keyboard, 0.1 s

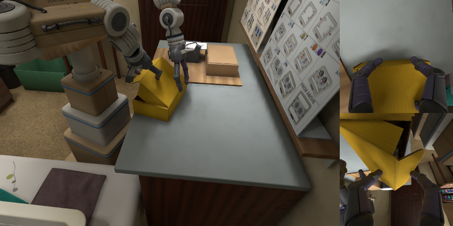R -83 397 656, 16 82 55, -93 -6 36, 63, tips 0 -40 146, 0 40 147. L 55 434 649, 20 93 -30, -34 -22 -91, 64, tips 0 41 146, 0 -40 147. Base. Camera 535, 0 67 74, 100 -1 0

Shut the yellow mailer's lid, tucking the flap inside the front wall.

R> d1 x3 L> a3 f15 w1
